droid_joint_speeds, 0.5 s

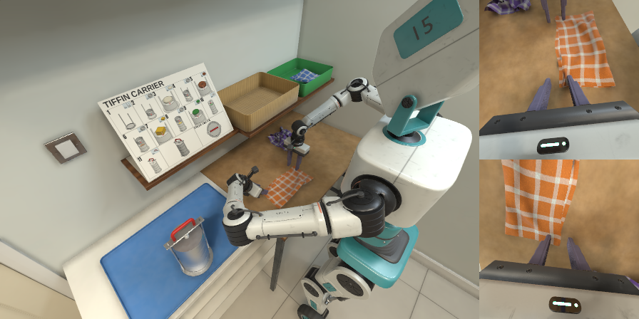R joints 91 29 -121 91 -90 59 -28, 467 -157 14, 0 0 -100, 100 1 0, 43. L joints 69 42 -98 82 -61 44 -71, 482 93 18, 0 -65 -76, -100 0 0, 43. Torso joints 389. Base. Camera 30 641 900, 54 -49 -69, -70 -71 -5

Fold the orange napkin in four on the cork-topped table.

[0.09, 0.04, 0.04, 0.08, 0.04, 0.08, 0.01, 0.67, 0.09, 0.04, 0.01, 0.08, -0.01, 0.05, 0.09, 0.67, 0.000, 0.000, 0.000, 0.000]
